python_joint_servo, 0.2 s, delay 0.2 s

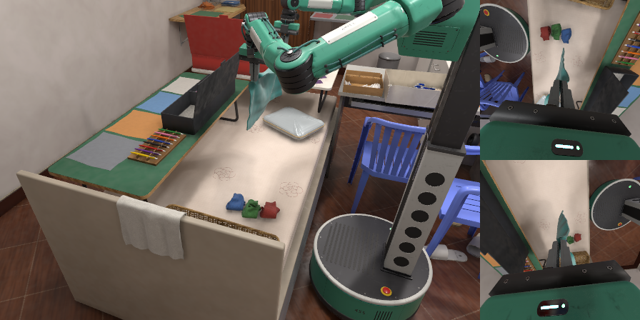R joints 54 44 -59 96 70 -89 -47, 614 -249 657, 5 14 -99, -100 0 -5, 4. L joints 59 35 -66 97 67 -89 -35, 608 144 659, 6 -14 -99, 100 1 6, 4. Torso joints 937. Base. Camera 160 1330 1150, 32 -75 -57, -92 -39 0
right.servo_j([0.950, 0.775, -1.031, 1.674, 1.217, -1.546, -0.821])
right.gripper.move(0.004)
left.servo_j([1.028, 0.609, -1.153, 1.688, 1.173, -1.548, -0.605])
left.gripper.move(0.004)
torso.move(0.937)
base.move(0.000, 0.000, 0.000)

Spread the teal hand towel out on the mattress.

right.servo_j([1.011, 0.722, -1.014, 1.428, 1.214, -1.502, -1.028])
left.servo_j([1.088, 0.462, -1.163, 1.463, 1.129, -1.513, -0.676])
